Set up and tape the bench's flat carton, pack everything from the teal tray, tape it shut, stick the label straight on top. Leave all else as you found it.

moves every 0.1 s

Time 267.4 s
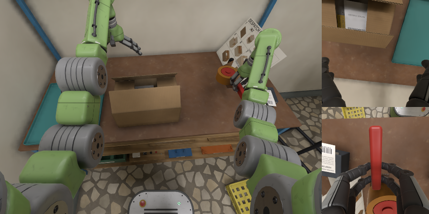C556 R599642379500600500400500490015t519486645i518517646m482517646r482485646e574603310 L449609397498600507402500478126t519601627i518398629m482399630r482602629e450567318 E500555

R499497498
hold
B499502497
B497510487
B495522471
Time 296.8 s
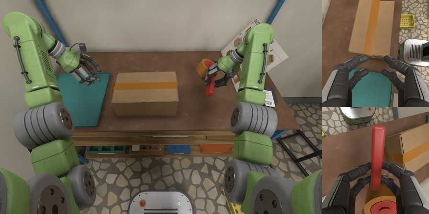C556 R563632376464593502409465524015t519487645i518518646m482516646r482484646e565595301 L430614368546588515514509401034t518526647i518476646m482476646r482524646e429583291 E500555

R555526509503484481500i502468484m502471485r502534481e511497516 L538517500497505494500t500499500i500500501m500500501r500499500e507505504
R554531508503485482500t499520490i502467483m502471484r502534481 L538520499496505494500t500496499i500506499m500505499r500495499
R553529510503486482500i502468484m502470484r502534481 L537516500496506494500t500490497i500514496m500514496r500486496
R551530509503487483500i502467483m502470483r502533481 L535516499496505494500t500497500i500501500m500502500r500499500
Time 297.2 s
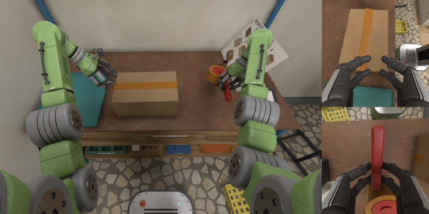C556 R586644380487599499401487503015t518487645i518518646m482516647r482485646e570594308 L445621369554584506506503400017t518518645i518485644m482485644r482515644e434584292 E500555

R542526507503488485500t499520490i502467483m502469483r502533481 L529513499497504495500t500497500i500505499m500505499r500496499
R531519505503491488500i502467483m502469483r502533481 L521510498498503496500t500503502i500494503m500494503r500506503
R517509502502495492500i502467483m502469483r502533481 L511504498i500496501r500504502
Ri502467482m502469483r502533481e500502501 Lm500496501e501509504
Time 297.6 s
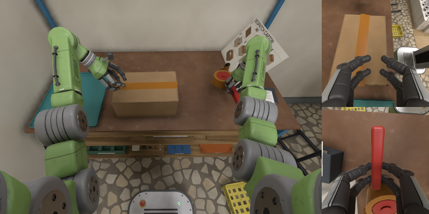C556 R597652382500600499400500491016t518487645i518518646m482516647r482485646e572599310 L453624369557582502503500400023t518520647i518481646m482481647r482519647e436586293 E500555

Ri502467483m502469483r502533481 L499499498m500498500
Ri502467483m502469483r502533481 L499500498
R499497499502500500500i502467483m502469483r502532482
Ri502467483m502469483r502532482
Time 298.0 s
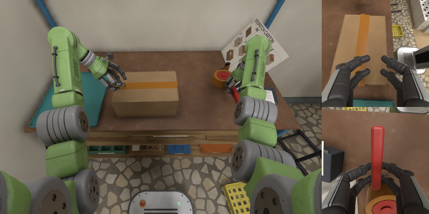C556 R597651382501600499400501491016t518487645i518518646m482516647r482485646e572598310 L453624369557582502503500400025t518521647i518480646m482480647r482520647e436588294 E500555

R500498498502500501500i502467482m502469482r502532481
R500497499i502467482m502469482r502532481
Ri502467482m502469482r502532481
Ri502467483m502469483r502532482
Ri502467483m502469483r502532482 L498499498
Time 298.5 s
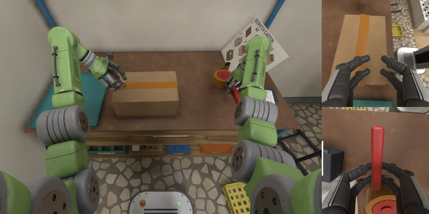C556 R597651383500600500400500491015t518487645i518518646m482517647r482485646e572599310 L453624369557582502503500400025t518521647i518480646m482480647r482520647e436588294 E500555

Ri502467483m502469483r502532482 L497500499
Ri502467482m502469482r502532481 L497500499
Ri502467482m502469482r502532481
Ri502467483m502469483r502532482
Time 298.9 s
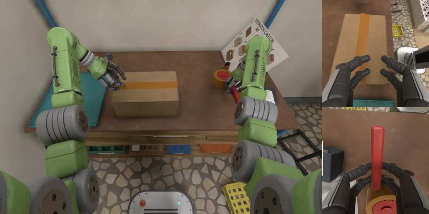C556 R597651383500600500400500491016t518487645i518518646m482517647r482485646e572599310 L452624369557582502503500400025t518521647i518480646m482480647r482520647e436588294 E500555

Ri502467483m502469483r502532482
R499498498i502467483m502468483r502532482
R499505498i502467482m502468482r502532481
R499515498t499520491i502467483m502468482r502532482
R499526499i502467483m502468482r502532482
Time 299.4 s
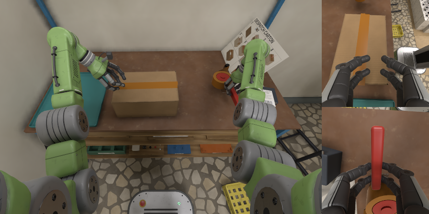C555 R597656382500600500400500491016t518486645i518518646m482517647r482485646e572600309 L452624369557582502503500400025t518521647i518480646m482480647r482520647e436588294 E500555

R499532499502500501500i502467483m502468482r502532482
R499532499i502467483m502468482r502532482
R499528498i502467483m502468482r502532482
R499521499i502467483m502468482r502532482
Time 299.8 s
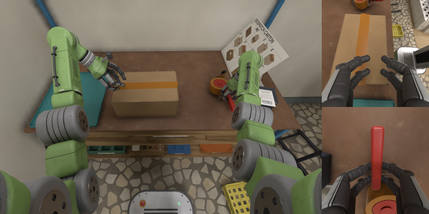C556 R597669382499600500400499491016t518486645i518518646m482517647r482485646e572604309 L452624369557582502503500400025t518521647i518480646m482480647r482520647e436588294 E500555

R499515498i502467483m502468482r502532482
R499508499i502467483m502468482r502532482
R499504499500500500500t500516493i502473487m502474487r502527487
R500502499t500506497i501489496m501489496r501511496
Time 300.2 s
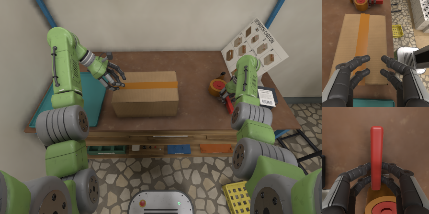C555 R597673383499600500400499491016t518486646i518518646m482516646r482484646e572605309 L452624369557582502503500400025t518521647i518480646m482480647r482520647e436588294 E500555

Rt500500499i500501500m500501500r500500501
Rt500499500i500501500m500501500r500499500
R499499498t500499500i500502500m500502500r500499500
Rt500499500i500502500m500502500r500498499
Rt500495500i500505500m500505500r500495499
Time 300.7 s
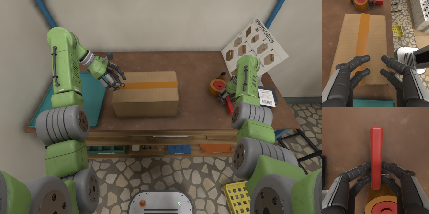C555 R597673383499600500400499491022t518483646i518521646m482519647r482482647e572605309 L452624369557582502503500400025t518521647i518480646m482480647r482520647e436588294 E500555

Rt500490500i500508500m500508500r500491499
Ri500505500r500492500
hold
hold
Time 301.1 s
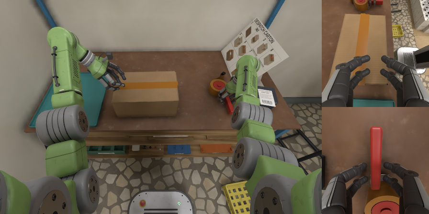C555 R597673383499600500400499491037t518474646i518527646m482526647r482474646e572605310 L452624369557582502503500400025t518521647i518480646m482480647r482520647e436588294 E500555

hold
Rt500500501
hold
hold
R501499499
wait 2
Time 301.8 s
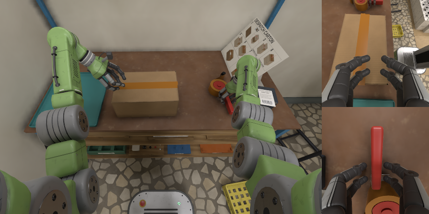C555 R597673383499600500400499491038t518473647i518527646m482527647r482473646e573604310 L452624369557582502503500400025t518521647i518480646m482480647r482520647e436588294 E500555

hold
R499490498501500499500
R499481498
R500473496501502500500
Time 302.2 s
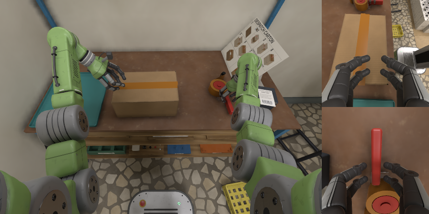C555 R597668383500600501400500491038t518473647i518527646m482527647r482473646e572605309 L452624369557582502503500400025t518521647i518480646m482480647r482520647e436588294 E500555

R503471494503504502500m500499500r500501500
R509479490507510506500
R515490485511516511500t500501500r500500501
R519497481514519513500i500499500m500499500r500501500
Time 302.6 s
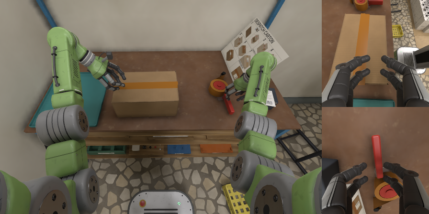C555 R602661379491599514401490508037t518474647i518527646m482526647r482473647e575609302 L453624369557582502503500400025t518521647i518480646m482480647r482520647e436588294 E500555

R519498481515519513500
R518498482515519513500t500501500m500499500
R518499482515519513500i500499500m500499500r500501500
R518499482515519513500i500499500r500501500 L499499499
